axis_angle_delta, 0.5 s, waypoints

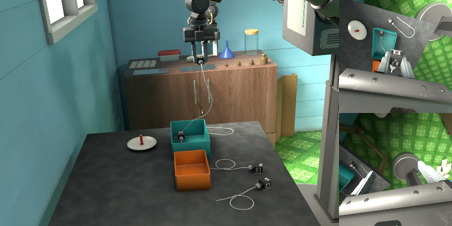R 470 -170 253, 0 0 -100, -52 -86 0, 110. L 556 170 329, 0 0 -100, -100 2 0, 27. Base. Camera 702 1538 685, -1 -92 -38, -100 4 -8

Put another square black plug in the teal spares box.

right position: 0.0 0.0 0.0
left position: 4.5 -1.0 -16.2; rotation: -0.35 -0.63 -0.70 0.6; gripper: 0.0
base: 0.0 0.0 0.0
